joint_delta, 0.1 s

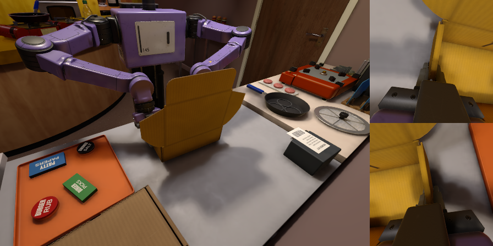R joints 84 52 79 110 -100 -77 89, 545 -193 24, 42 0 -91, 0 -100 0, 13. L joints 89 27 75 100 -96 -81 105, 547 50 27, 42 -1 -91, -1 -100 1, 18. Torso joints 707. Base. Camera 981 -323 467, -68 40 -62, 49 87 4

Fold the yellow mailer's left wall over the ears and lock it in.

R497506500502490508497491 L504507494503499494502491
